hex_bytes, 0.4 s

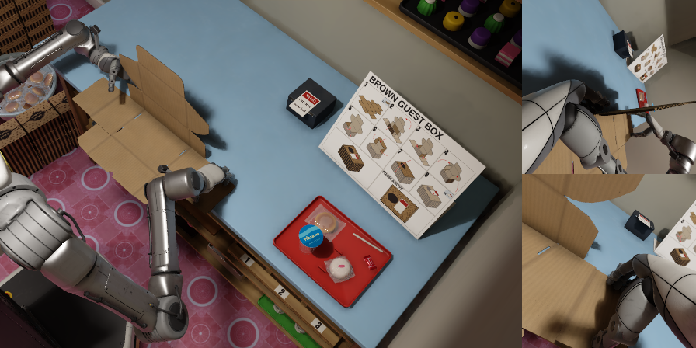R -47 1396 764, -3 100 6, 68 -2 74, 85, tips 10 0 134, 25 101 136, 6 101 135, -11 101 131. L -293 1295 1040, 34 -3 -94, -83 -48 -28, 104, tips 9 10 133, 25 -112 135, 6 -113 135, -11 -114 131. Base. Camera 2213, 7 86 50, 100 -8 0

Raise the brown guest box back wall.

80080080080080080034980080080080080080080080080080080080071287F83C7456A49E9000800800800800800800800800800800800800800800800
